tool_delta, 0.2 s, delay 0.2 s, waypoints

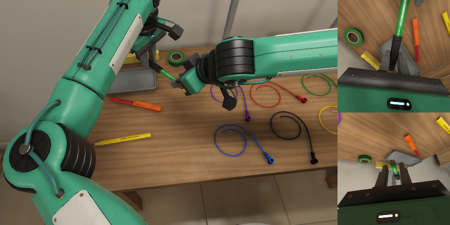R 17 489 380, -49 78 40, -64 -1 -77, 27. L -71 493 454, -1 100 0, -64 -1 -77, 18. Camera 617, -2 87 49, 100 2 0

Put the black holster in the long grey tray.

R498500496501499499503 L499500500500499500482
